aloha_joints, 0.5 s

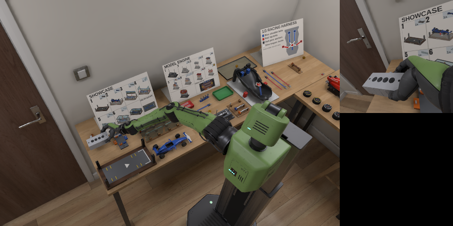R joints -17 62 56 -20 150, 360 -771 99, 72 -17 -68, -22 -97 1, 50, tips 14 13 125, 23 77 126, 6 78 125, -10 43 56. Torso joints 784. Base. Camera 654 202 1447, -41 -49 -77, -76 65 0
[-0.300, 1.084, 0.969, -0.354, 2.612, 0.52, 0.014, 0.013, 0.125, 0.023, 0.077, 0.126, 0.006, 0.078, 0.125, -0.010, 0.043, 0.056, 0.784, 0.000, 0.000, 0.000]

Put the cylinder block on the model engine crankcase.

[-0.275, 1.070, 0.945, -0.340, 2.587, 0.37, 0.018, 0.052, 0.113, 0.021, 0.056, 0.121, 0.006, 0.058, 0.119, -0.010, 0.042, 0.057, 0.839, 0.000, 0.000, -0.001]
